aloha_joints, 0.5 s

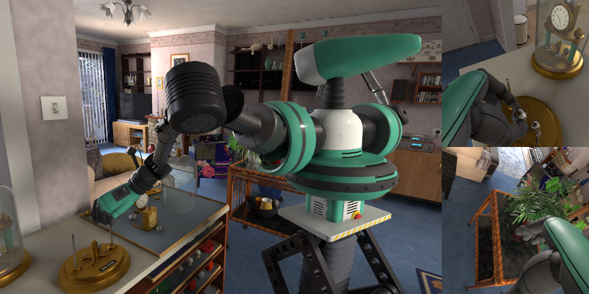R joints 101 78 -40 99 -94 112 -163, 380 -426 1332, 0 -1 -100, 100 -1 0, 96, tips 15 -12 123, 21 106 124, 4 106 125, -13 107 122, -28 104 102. L joints 51 124 -81 130 36 -64 161, 262 616 965, 47 21 -86, 39 -92 -1, 7, tips 15 -31 124, 15 -62 125, 7 -45 63, -10 -43 56, -22 -42 51. Torso joints 297. Base. Camera -447 641 1332, 85 -48 -22, -48 -87 4
[0.883, 2.165, -1.410, 2.265, 0.633, -1.116, 2.808, 0.07, 0.015, -0.031, 0.124, 0.015, -0.062, 0.125, 0.007, -0.045, 0.063, -0.010, -0.043, 0.056, -0.022, -0.042, 0.051, 1.771, 1.356, -0.694, 1.722, -1.641, 1.956, -2.836, 1.00, 0.015, -0.012, 0.123, 0.021, 0.106, 0.124, 0.004, 0.106, 0.125, -0.013, 0.107, 0.122, -0.028, 0.104, 0.102, 0.297, 0.000, 0.000, 0.000]

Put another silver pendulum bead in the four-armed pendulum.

[0.858, 1.988, -1.475, 2.176, 0.601, -1.256, 3.001, 0.00, 0.016, -0.043, 0.120, 0.017, -0.051, 0.121, 0.007, -0.045, 0.062, -0.011, -0.043, 0.056, -0.021, -0.041, 0.051, 1.771, 1.357, -0.693, 1.722, -1.641, 1.956, -2.837, 1.00, 0.015, -0.012, 0.123, 0.021, 0.106, 0.124, 0.004, 0.106, 0.125, -0.013, 0.107, 0.122, -0.028, 0.104, 0.102, 0.297, 0.000, 0.000, 0.000]
